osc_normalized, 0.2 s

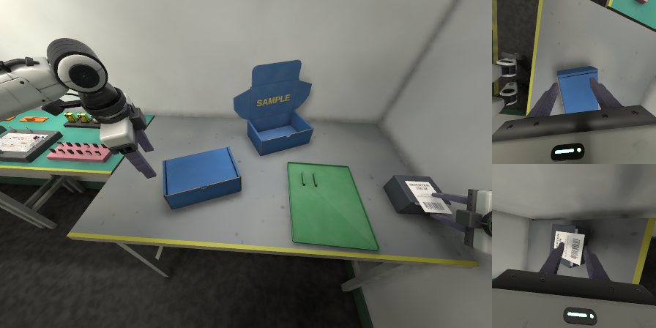R 418 -563 89, 66 -26 -70, -72 6 -69, 50. L 499 264 202, 17 3 -98, 93 33 17, 80. Base. Head 0 47. Camera 150 0 560, 68 0 -73, -1 -100 0

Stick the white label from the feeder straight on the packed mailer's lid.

[0.002, 0.002, 0.001, 0.000, 0.000, 0.000, 0.85, 0.000, 0.000, 0.000, 0.000, 0.000, 0.000, -0.25, 0.000, 0.000, 0.000, 0.000, 0.000]
